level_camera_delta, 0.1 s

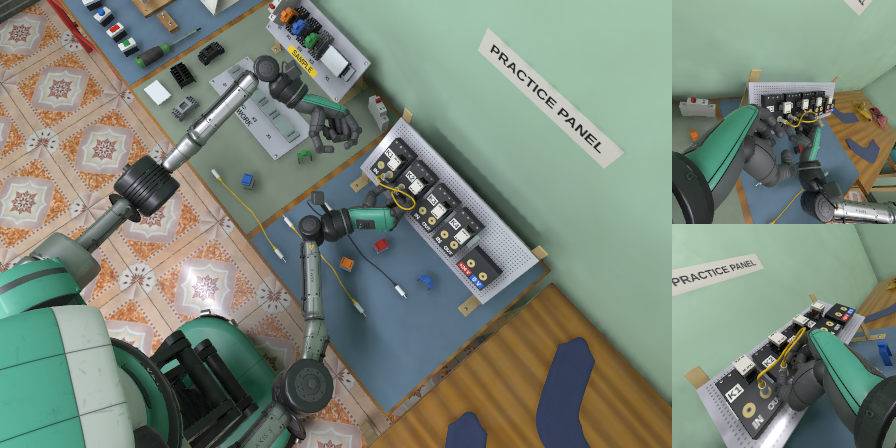R 142 991 403, 61 17 77, 78 -32 -54, 5, tips 18 32 107, 18 62 108, 7 44 72, -10 40 64, -22 40 56. L 6 908 445, 23 47 -85, -90 -23 -37, 11, tips 18 -28 106, 18 -65 107, 7 -44 74, -10 -40 66, -21 -39 59. Base. Camera 1125, 0 95 30, 100 0 0

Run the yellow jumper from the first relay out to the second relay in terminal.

R500500500500500500504t500498499i499503500m500500502r500500501l500500502 L500500500500500500499t500500500i500500500m500500500r500500500l500500500 B500500500
